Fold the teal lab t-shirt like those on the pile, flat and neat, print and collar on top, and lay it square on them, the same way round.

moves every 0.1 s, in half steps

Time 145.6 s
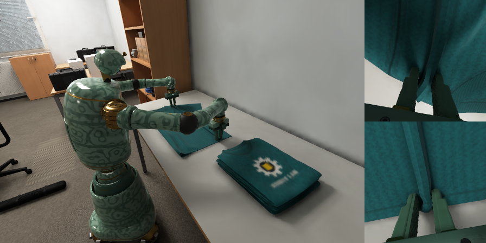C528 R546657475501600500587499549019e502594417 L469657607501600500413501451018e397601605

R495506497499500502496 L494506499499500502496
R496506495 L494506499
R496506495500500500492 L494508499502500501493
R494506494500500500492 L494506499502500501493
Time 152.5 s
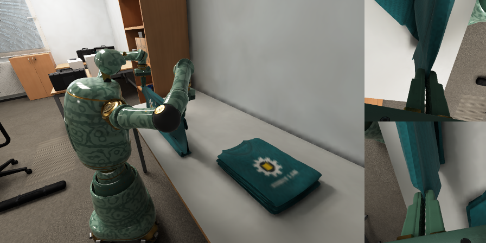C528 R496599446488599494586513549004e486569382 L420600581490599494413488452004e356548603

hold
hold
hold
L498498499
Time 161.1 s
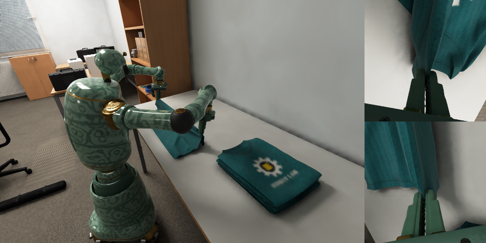C528 R519635459482598490586521547004e497581398 L442635593482598490414479453004e381571610

R519520511 L519518511
R523516513 L523514513
R526514515 L525514516
R528512516 L528512516
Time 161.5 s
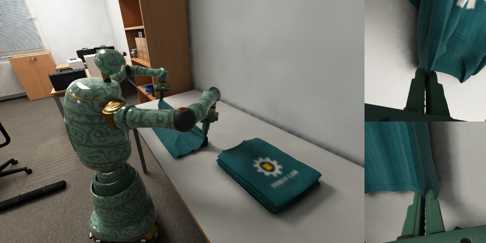C528 R525638462481598490586522547004e499583403 L447638596482598490414479453004e386573609

R529512514 L528512516
R529512514 L528512516
R526514515 L526514515
R526514515 L526514515502500501500
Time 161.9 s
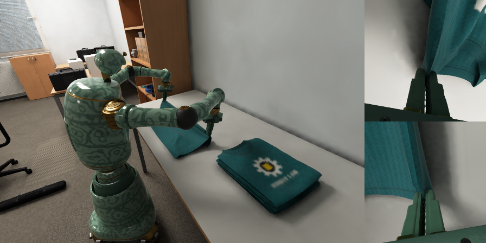C528 R531641465481598490586522547004e501584409 L453641600482598490414479453004e391575608

R526514515 L524514514
R527514513 L524514514
R524514514 L524514514
R519512511 L521512512
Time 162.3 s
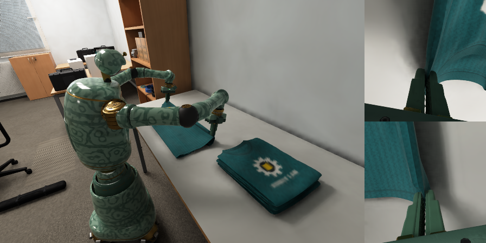C528 R536645468481598490586521547004e502585415 L459645603481598490415479453004e397578606

R514508508 L514508508
R507504504
L502500501
L500498500
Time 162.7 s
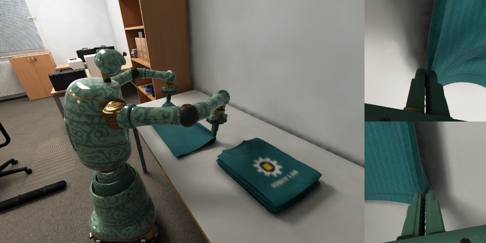C528 R537646469482598490586521547004e502586418 L460646603481598490415479452004e399579605

hold
hold
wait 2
R504502500499500502500 L505502503
R510506503 L509506508497500501500
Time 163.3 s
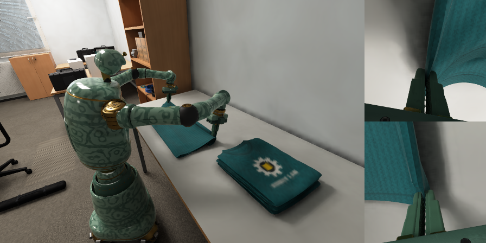C528 R538646469481598489586522547004e502586418 L461646604481598490415479453004e400579605

R513512505499500502500 L514512508
R514514508499498502500 L514514508499500502500
R514514508498500503500 L516514509498500503500
R514514508 L516514509
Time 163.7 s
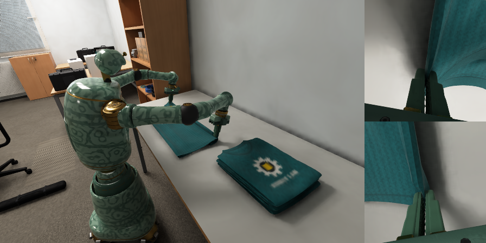C528 R541649471479597489585524547004e503587424 L465649606479597488415476453004e405581603

R514516508498500503500 L516516509499500502500
R515516506 L516514509501500503500
R514516508499500502500 L514516508500500504500
R514516508499500502500 L515516506
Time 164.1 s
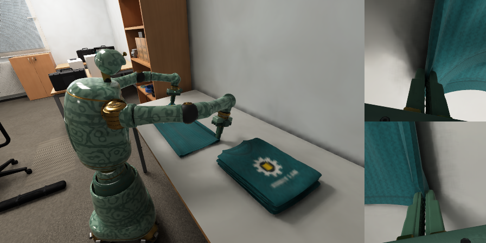C528 R544653473477597488584526547004e503589431 L468653608477596487416473453004e411585599

R512514507496500503500 L513514505499500502500
R509512505 L509512505499500502500
hold
R500502500
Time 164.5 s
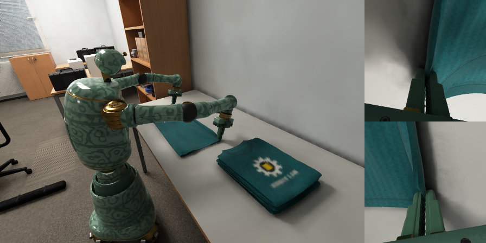C528 R546655474476596486584528546004e502591437 L470655608476596486416472453004e415587596

hold
hold
L500500500
hold
hold
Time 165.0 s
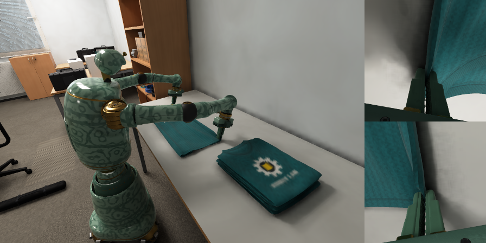C528 R546655474476596486584528546004e502591437 L470655608476596486416473453004e415588596

R500498500502500501512 L500496500500500500512
R502494501502500501524 L499494502500500500524
R503492502503500499500 L503492502
R505492503502500497510 L505492503502500497510
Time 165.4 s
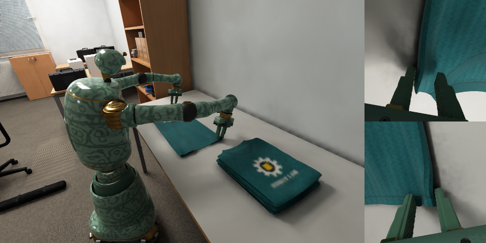C528 R547654474476596488584527547038e502591437 L470654609476596486416473453038e415587596

R509492505503500495500 L508492502504500493500
R509488508504500493507 L509490505505500491507e494484506
R509484508505500491500 L510484506505500491500
R509480505506500490505 L509480505505500491505
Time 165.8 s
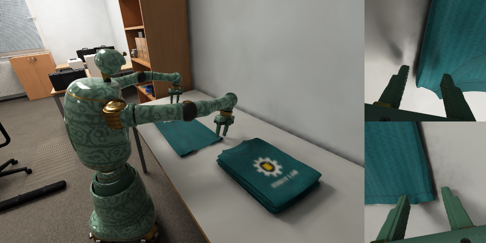C528 R549652475480598490585522547045e503589436 L472652610481598489415478453045e414585597

R506474501506500490500 L505474503506500490500
R502468501507498488505 L502468501507500488505
R497464498507498488500 L497464498507500488500
R493464496507500488500 L493464496506500490500
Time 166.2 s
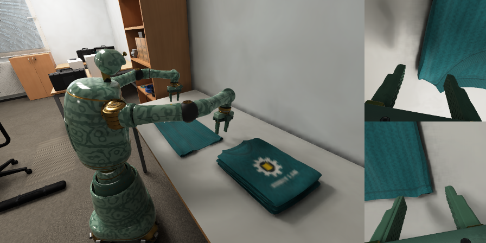C528 R549645476490599495587511549055e503586428 L473645610490599495413489452055e408580600

R493476496 L495476497504500493500
hold
R498498499500500500500
hold
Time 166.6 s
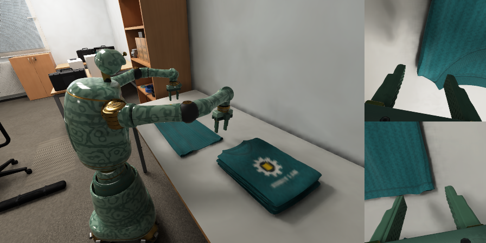C528 R549643475492600496587509549055e503585424 L472643610492600496413491452055e406578602

hold
R494496506500504500500 L494494490500496500500
R490494513500508500500 L490492481500492500500
R487490520500514500500 L484488468500486500500
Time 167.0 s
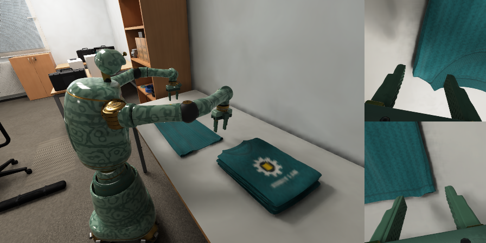C528 R548643477492600496588509546055e503585425 L472643608492600496414491449055e404577603

R481486526499518497503 L480488459500482500503
R475484532499522497500 L477486448501478498500
R471484539499528497500 L473484439501474498503
R468484544498532499500 L471482429500470500500
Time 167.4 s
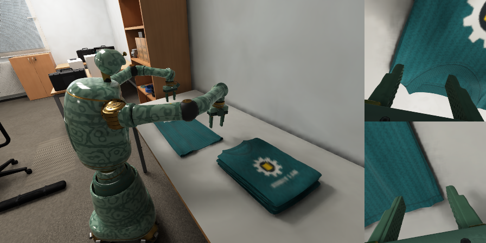C528 R542639484493600497596508528058e503584426 L466640596494600496425493434059e399573605

R465484549498534499503 L471484424502466501500
R464486548499534497500 L473484421502464501500e490466497
R463488550499534497500 L473486421500464500503e491464495
R464488548501534498500 L477488423500466500500
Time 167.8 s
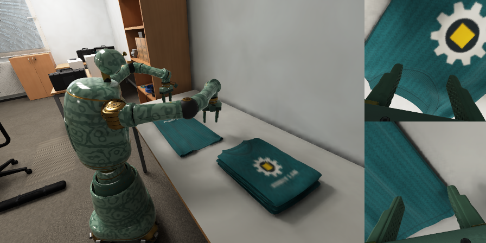C528 R535637495494600498600507504061e503584431 L461637579496600496444494417062e396567605

R463490550501534498503 L480492422500466500500
R465494547499534497500 L484494422501466498500
R464496548499534497500 L486494423503466499504
R464496548499536497500e496514532 L487496426502466501500
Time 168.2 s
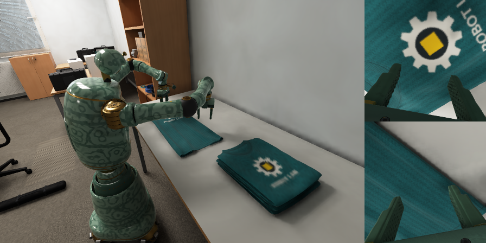C528 R527636505495600499598505478064e503585437 L457636564497600497466496406066e399561602

R465500547499536497504 L489498425500464500500
R463502546499534497500 L492502424500464500500
R465504547499534497500 L494504425501466498503
R465506547499534497500 L495506426501466498500
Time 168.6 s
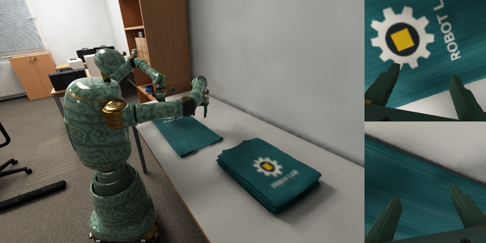C528 R520637515496600500589503454068e501587444 L456636548498600498492498400069e406555595

R463508546501534498503 L499508428501466498500
R463508546501534498500 L503510429500466500500
R463512546499534497500 L505512430500466500503
R464516544499536497500 L507514430501466498500
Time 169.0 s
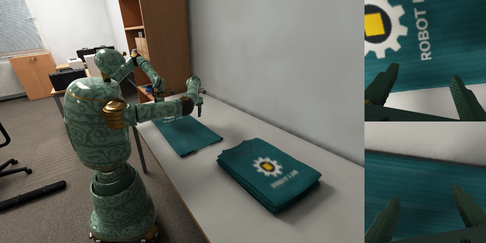C528 R512639525498600500574501433071e499590452 L457639533498600499517499402072e416551585

R464516544499534497503 L509514431501466498500
R466516540499532497500 L509516434501468498500
R470516538501530498500 L510516441501472498500
R473514531501524498500 L510514453499476497500
